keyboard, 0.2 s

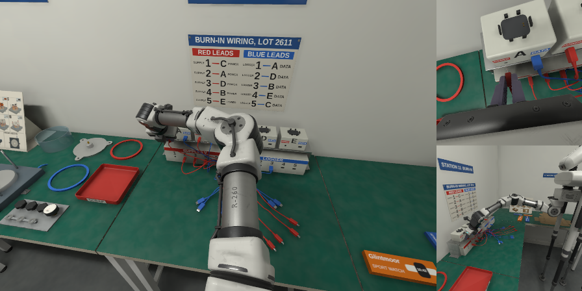R -212 509 683, 8 84 54, 99 1 -15, 11. Base. Head 7 39. Camera 658, 0 63 78, 100 0 0

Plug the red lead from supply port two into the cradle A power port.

> w1 x11
